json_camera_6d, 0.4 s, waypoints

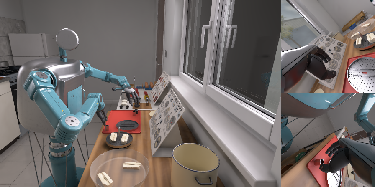R -236 182 1126, 26 91 33, -17 -29 94, 41, tips 15 18 124, 21 74 125, 5 74 125. L -47 74 1220, 26 96 -7, -56 21 80, 40, tips 15 -20 124, 21 -74 125, 4 -75 125. Base. Camera 573, 1 -96 -29
{"right": {"position": [-0.236, 0.182, 1.126], "rotation": [-0.949, 0.306, -0.080, -0.174, -0.292, 0.941], "gripper": 0.041, "thumb": [0.015, 0.018, 0.124], "index": [0.021, 0.074, 0.125], "middle": [0.005, 0.074, 0.125]}, "left": {"position": [-0.047, 0.074, 1.220], "rotation": [-0.786, 0.174, -0.594, -0.560, 0.210, 0.802], "gripper": 0.040, "thumb": [0.015, -0.020, 0.124], "index": [0.021, -0.074, 0.125], "middle": [0.004, -0.075, 0.125]}, "base": [0.000, 0.000, 0.000]}

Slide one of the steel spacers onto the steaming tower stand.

{"right": {"position": [-0.233, 0.192, 1.129], "rotation": [-0.949, 0.306, -0.080, -0.174, -0.292, 0.941], "gripper": 0.038, "thumb": [0.015, 0.020, 0.124], "index": [0.021, 0.073, 0.125], "middle": [0.005, 0.073, 0.125]}, "left": {"position": [-0.047, 0.074, 1.220], "rotation": [-0.786, 0.174, -0.594, -0.560, 0.210, 0.802], "gripper": 0.040, "thumb": [0.015, -0.020, 0.124], "index": [0.021, -0.074, 0.125], "middle": [0.004, -0.075, 0.125]}, "base": [0.000, 0.000, 0.000]}
